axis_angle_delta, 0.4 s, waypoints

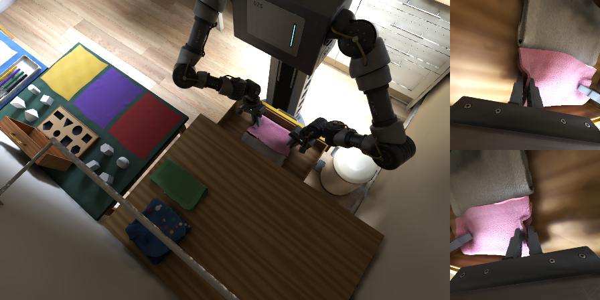R 225 20 708, 20 36 -91, 0 -93 -37, 13. L 227 218 708, 21 -35 -91, 0 -93 36, 10. Base. Camera 775 355 1949, -25 -28 -93, -61 79 -8

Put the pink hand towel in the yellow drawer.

right position: -0.1 -0.7 0.1; rotation: -0.99 -0.12 0.00 2.5; gripper: 5.3
left position: 0.0 0.7 0.2; rotation: 1.00 0.01 0.00 2.1; gripper: 5.0
base: 0.0 0.0 0.0
